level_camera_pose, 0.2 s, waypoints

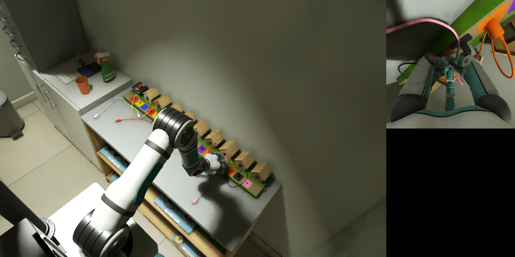R 208 1143 734, 62 61 48, 47 -79 40, 11, tips 0 -13 145, 10 -3 144, 9 11 145, -9 11 146, -11 -4 144. Base. Camera 1203, 4 77 64, 100 -6 0
R552786433562561548547421540011t500500500i500500500m500500500r500500500l500500500 B500500500

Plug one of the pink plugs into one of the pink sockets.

R552786433562562548548422540000t500501500i498500500m496497498r504497498l502501499
